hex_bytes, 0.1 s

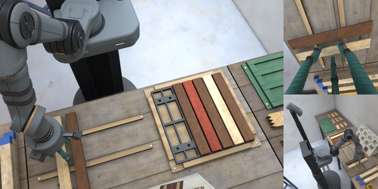R -281 872 246, 0 100 0, 72 1 -69, 60. Camera 918, -1 88 47, 100 1 0

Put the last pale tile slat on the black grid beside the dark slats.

8007FC825800800800872
